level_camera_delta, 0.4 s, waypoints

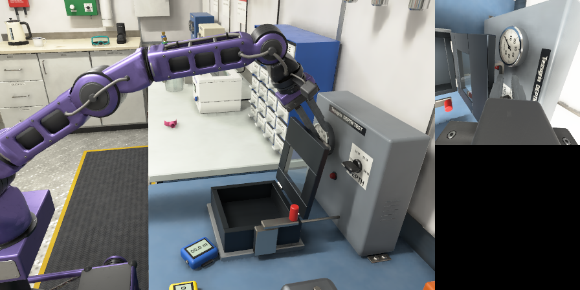R 238 313 693, 57 81 13, 80 -58 15, 15. Camera 567, 0 45 89, 100 0 0

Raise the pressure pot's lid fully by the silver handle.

R508505502501500498501
